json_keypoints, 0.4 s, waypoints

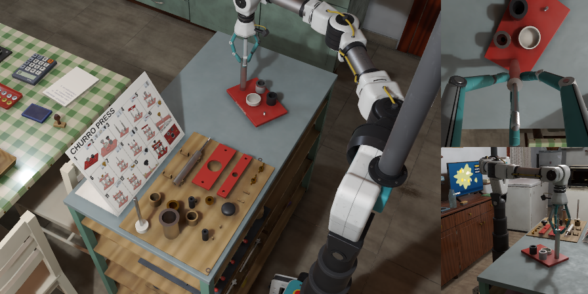R 626 -531 168, 0 0 -100, 51 86 0, 21, tips 0 -16 199, 15 8 200, -15 8 199. Base. Camera -22 767 1461, 31 -54 -78, -87 -50 0
{"arm": {"points": [626.5, -531.6, 288.3, 615.7, -548.7, 168.3, 636.3, -513.7, 168.3], "thumb": [0.0, -16.3, 199.0], "index": [14.9, 8.4, 199.7], "middle": [-14.6, 8.3, 199.3]}, "base": [0.0, 0.0, 0.000]}

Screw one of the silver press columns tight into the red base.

{"arm": {"points": [626.4, -531.4, 288.3, 616.2, -539.5, 168.3, 635.8, -522.9, 168.3], "thumb": [0.0, -1.1, 193.5], "index": [-7.6, -1.8, 190.7], "middle": [3.4, -3.9, 191.6]}, "base": [-0.1, 0.4, 0.000]}
